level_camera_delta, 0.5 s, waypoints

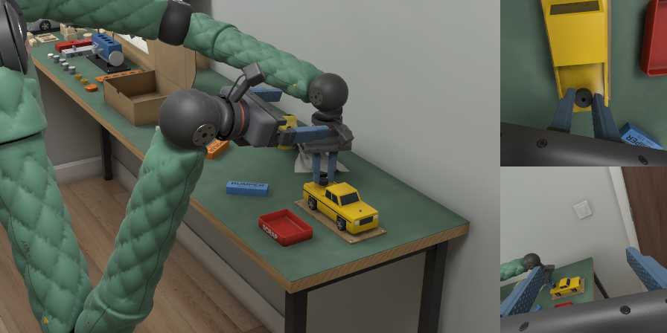R 74 493 1229, 77 20 61, 57 21 -79, 110. L 172 857 1740, -1 100 0, -98 -1 -22, 24. Base. Camera 935, 0 43 90, 100 0 0

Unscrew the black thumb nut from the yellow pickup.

R502501500500500500500 L505500502501457498488 B500500500
